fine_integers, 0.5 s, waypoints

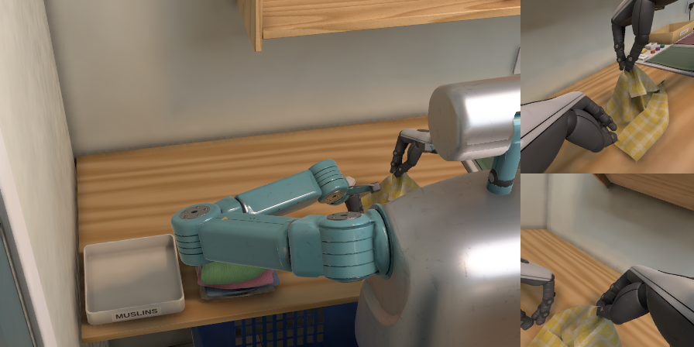R 471 -17 164, 3 35 -94, 99 12 8, 0, tips 14 38 125, 21 47 125, 5 48 125. L 415 84 90, -13 -36 -92, -98 19 6, 0, tips 14 -39 124, 22 -55 126, 4 -54 125. Base. Camera -742 553 1234, 75 -16 -64, -20 -98 1
47067,-1657,16390,-19139,-21814,-4256,0,1402,3834,12460,2119,4699,12453,529,4780,12548,41469,8351,8999,17811,-21399,2832,6,1406,-3948,12351,2207,-5524,12618,389,-5384,12514,0,0,0

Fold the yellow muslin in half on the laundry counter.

45006,-1992,17218,-17442,-22549,-3333,0,1974,7296,10719,1785,2593,11279,489,3636,11868,40835,8298,10321,16890,-19470,5422,3576,1408,-2093,12354,2159,-7216,12583,407,-7131,12505,1,3,0
